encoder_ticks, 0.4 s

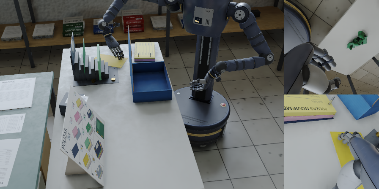R joints 51 98 -87 84 146 -58 -101, 325 -541 799, -4 5 -100, 51 86 2, 96, tips 15 -37 106, 22 130 107, 3 131 108, -13 131 105, -31 125 83. L joints 8 42 -47 118 49 -52 157, 389 42 737, 33 -92 -21, 7 -20 98, 24, tips 15 -28 124, 21 -66 125, 4 -66 125, -12 -67 122, -28 -69 109. Torso joints 643. Base. Camera 2092 494 2046, -71 -34 -62, -42 91 -2
2632,3165,1063,3008,3710,1387,901,96,15,-37,106,22,130,107,3,131,108,-13,131,105,-31,125,83,2142,2525,1518,3394,2601,1454,3835,24,15,-28,124,21,-66,125,4,-66,125,-12,-67,122,-28,-69,109,643,0,0,2048

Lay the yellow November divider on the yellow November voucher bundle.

2624,3157,1053,2933,3685,1253,746,96,15,-36,106,22,130,107,4,124,112,-13,131,104,-30,125,83,2142,2524,1518,3395,2600,1453,3836,24,15,-27,124,21,-66,125,4,-66,125,-12,-67,122,-28,-69,109,643,0,0,2048
